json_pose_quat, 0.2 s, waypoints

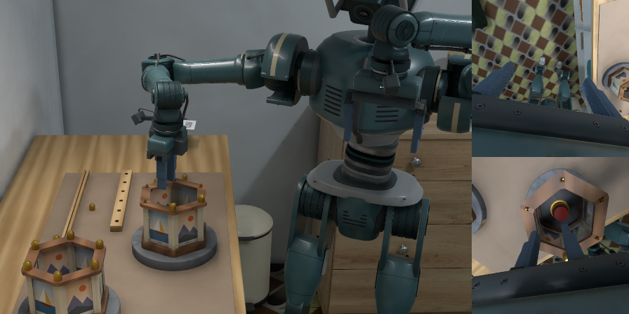R 380 -381 206, -1 -5 -100, -100 -3 1, 36. L 486 113 439, 0 0 -100, 0 -100 0, 110. Base. Camera 1663 298 934, -84 -33 -42, -38 93 2
{"right": {"position": [0.380, -0.381, 0.206], "rotation": [0.019, 0.719, -0.695, 0.014], "gripper": 0.036}, "left": {"position": [0.486, 0.113, 0.439], "rotation": [0.000, 1.000, 0.000, 0.001], "gripper": 0.110}, "base": [0.000, 0.000, 0.000]}

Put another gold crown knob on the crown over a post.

{"right": {"position": [0.392, -0.434, 0.191], "rotation": [0.028, 0.745, -0.666, 0.027]}}
